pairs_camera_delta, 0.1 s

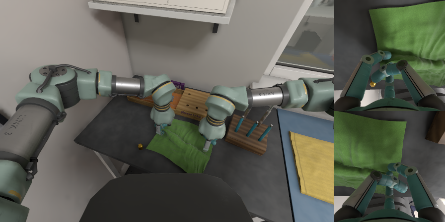R 160 130 603, 0 67 74, 64 57 -52, 20, tips 0 28 102, 4 2 145, -19 11 149. L -16 83 661, 1 67 74, 99 -9 7, 13, tips 0 -28 101, 5 -1 145, -10 -5 147. Base. Head -1 47. Camera 565, 0 -68 -74

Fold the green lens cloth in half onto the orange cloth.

R: position x=-9 y=+10 z=-20 rotation rx=-0.1 ry=-11.7 rz=-12.7 grip=-9 thumb thumb_x=+0 thumb_y=+0 thumb_z=+0 middle middle_x=+13 middle_y=-8 middle_z=-4 | L: position x=-1 y=+1 z=-10 grip=-13 thumb thumb_x=+0 thumb_y=+0 thumb_z=+0 index index_x=-2 index_y=-2 index_z=+0 middle middle_x=+6 middle_y=+2 middle_z=-2 | base forward=+0 left=+0 turn_left=+0.0
